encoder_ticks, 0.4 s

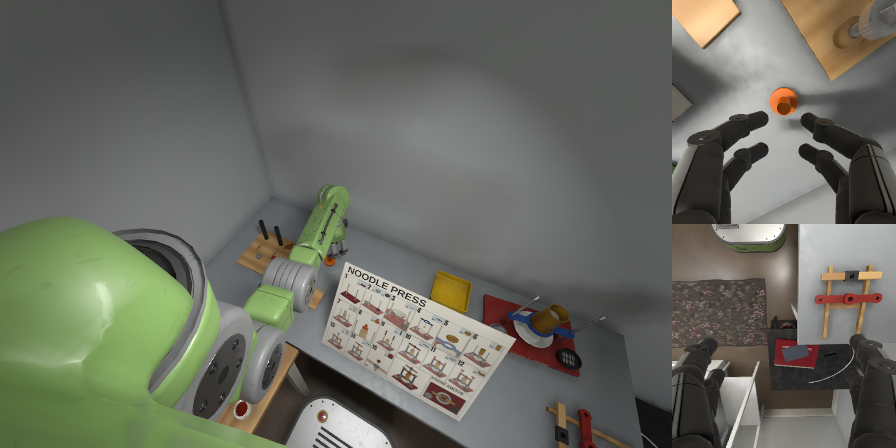R joints 71 -28 93 48 119 149 47, 206 -561 262, 0 0 -100, 100 1 0, 126, tips 18 -74 147, 18 74 147, -18 74 147, -18 -74 147. L joints 11 14 40 35 34 -108 -104, 573 295 84, 0 0 -100, 60 80 0, 31, tips 18 24 147, 18 -23 147, -18 -24 147, -18 24 147. Torso joints 826. Base. Head 28 50. Camera 101 35 868, 56 30 -77, 47 -88 0
2857,1728,3112,2595,3398,3747,2584,126,18,-74,147,18,74,147,-18,74,147,-18,-74,147,2176,2204,2501,2451,2440,820,867,31,18,24,147,18,-23,147,-18,-24,147,-18,24,147,826,0,0,2048,2366,2619

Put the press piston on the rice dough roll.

2856,1728,3111,2595,3398,3747,2584,126,18,-74,147,18,74,147,-18,74,147,-18,-74,147,2176,2210,2481,2449,2428,847,851,26,18,21,146,18,-18,145,-18,-19,145,-18,20,145,826,0,0,2048,2365,2618
